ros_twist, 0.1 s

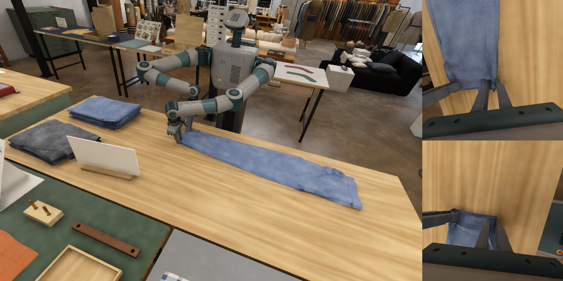R 485 -139 837, 27 0 -96, -96 -1 -27, 16. L 619 -138 837, -28 0 -96, 96 0 -28, 20. Base. Camera 1506 341 1617, -76 -24 -61, -35 93 8

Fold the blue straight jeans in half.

right_twist: {linear: {x: 0.000, y: 0.000, z: 0.000}, angular: {x: -0.02, y: -0.04, z: 0.00}}
right_gripper: {position: 0.014}
left_twist: {linear: {x: 0.000, y: 0.000, z: 0.000}, angular: {x: 0.00, y: 0.00, z: 0.00}}
left_gripper: {position: 0.018}
cmd_vel: {linear: {x: 0.000, y: 0.000}, angular: {z: 0.00}}
